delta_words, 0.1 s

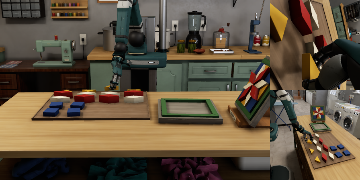R -134 450 1670, -42 90 -9, 20 0 -98, 37, tips 15 20 124, 24 72 125, 7 72 125. Base. Camera 506, 0 27 96, 100 1 0

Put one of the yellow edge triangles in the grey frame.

R right 26 up 18 near 18 ccw 4 close 15t500504499i500499500m500498499 B500500500
